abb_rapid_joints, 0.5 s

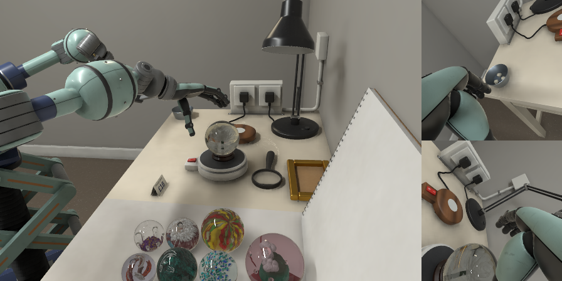R joints -16 111 21 110 62 -45 24, 577 -470 158, 35 -42 -84, 93 29 25, 96, tips 15 -23 118, 21 117 117, 4 116 119, -13 117 115. L joints 105 14 -81 103 69 -98 86, 508 -45 143, 0 0 -100, -100 0 0, 96, tips 15 12 123, 21 -106 124, 4 -106 125, -13 -107 122. Torso joints 165. Camera 137 -1175 509, 47 76 -45, 83 -56 -6
T_ROB_R: MoveAbsJ [-16.1,110.7,21.5,110.3,62.4,-44.7,24.5], vmax, fine, tool0;
T_ROB_R: g_MoveTo 96.0;
T_ROB_R: Set_thumb [15.1,-23.2,117.8];
T_ROB_R: Set_index [21.4,117.4,117.0];
T_ROB_R: Set_middle [3.6,116.2,119.3];
T_ROB_R: Set_ring [-12.5,116.8,115.3];
T_ROB_L: MoveAbsJ [104.9,13.7,-81.0,103.2,68.9,-98.0,86.3], vmax, fine, tool0;
T_ROB_L: g_MoveTo 96.0;
T_ROB_L: Set_thumb [15.1,12.0,123.1];
T_ROB_L: Set_index [21.1,-105.7,124.2];
T_ROB_L: Set_middle [4.0,-106.2,125.3];
T_ROB_L: Set_ring [-12.5,-106.9,121.6];
Set_torso [165.4];

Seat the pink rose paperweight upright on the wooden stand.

T_ROB_R: MoveAbsJ [-9.3,114.1,23.3,112.0,71.0,-50.7,21.8], vmax, fine, tool0;
T_ROB_R: Set_thumb [15.3,-22.3,116.8];
T_ROB_R: Set_index [21.5,116.5,117.7];
T_ROB_R: Set_middle [3.6,116.3,119.2];
T_ROB_R: Set_ring [-12.5,117.0,115.2];
